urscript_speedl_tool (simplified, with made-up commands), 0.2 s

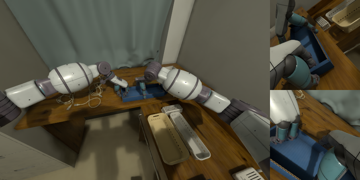R 52 480 553, 2 100 -8, -30 8 95, 119, tips 21 -11 152, 30 133 151, 6 130 154. L -105 488 520, -8 100 -2, -97 -8 -22, 7, tips 21 -48 152, 28 -75 153, 6 -76 153. Base. Head -9 40. Camera 612, 0 64 77, 100 0 0

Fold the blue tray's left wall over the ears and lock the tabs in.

right: speedl(in_tool([0.000, 0.000, 0.000, 0.00, 0.00, 0.00]), a=5)
right: rq_move(26)
right: set_thumb([0.000, 0.000, 0.000])
right: set_index([0.000, 0.000, 0.000])
right: set_middle([0.000, 0.000, 0.000])
left: speedl(in_tool([0.001, -0.005, -0.015, 0.03, 0.01, 0.00]), a=5)
left: rq_move(231)
left: set_thumb([-0.002, 0.027, 0.000])
left: set_index([0.000, -0.028, 0.002])
left: set_middle([0.000, -0.026, 0.003])
set_base([0.000, 0.000, 0.00])
set_head([0.00, 0.00])
